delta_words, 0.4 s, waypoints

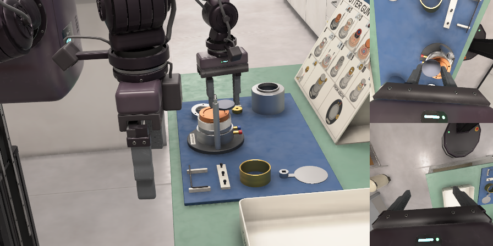R -68 357 617, 0 100 0, 4 0 100, 110. L 54 553 1226, 0 100 0, -98 0 -19, 49. Base. Camera 672, -3 44 90, 100 7 0

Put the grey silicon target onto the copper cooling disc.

R right 1 down 1 near 1 tipaway 0 L left 24 down 8 away 5 tipaway 0 close 10 B500500500
